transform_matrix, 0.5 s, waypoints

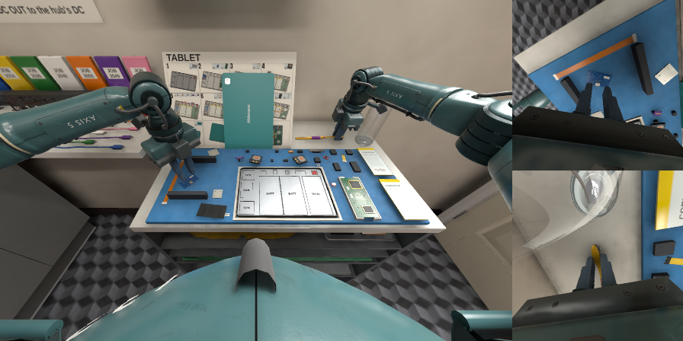R 653 -304 20, 18 -1 -98, -98 0 -18, 12. L 427 189 55, 0 -1 -100, 78 -63 1, 20. Base. Head 0 46. Camera 110 0 388, 70 0 -72, 0 -100 0
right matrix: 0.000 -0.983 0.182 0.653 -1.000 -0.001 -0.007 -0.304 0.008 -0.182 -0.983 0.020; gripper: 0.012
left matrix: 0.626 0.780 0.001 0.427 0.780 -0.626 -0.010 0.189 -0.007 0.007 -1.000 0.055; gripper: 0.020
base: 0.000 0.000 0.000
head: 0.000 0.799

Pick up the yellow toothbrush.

right matrix: 0.000 -0.983 0.182 0.652 -1.000 -0.001 -0.007 -0.304 0.007 -0.182 -0.983 0.038; gripper: 0.007
